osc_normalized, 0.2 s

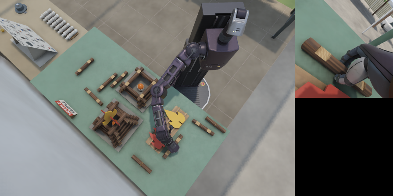R 604 -267 19, 0 0 -100, 68 74 0, 24, tips 13 20 105, 20 56 106, 5 57 106, -8 34 56, -18 33 50. Base. Camera 661 -442 1225, -31 1 -95, 2 100 0

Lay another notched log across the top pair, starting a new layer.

[0.000, 0.000, 0.000, 0.000, 0.000, 0.000, 0.83, 0.006, 0.114, -0.030, -0.005, -0.053, -0.018, 0.000, -0.029, -0.018, 0.000, 0.000, -0.020, -0.001, 0.000, -0.012, 0.000, 0.000, 0.000]
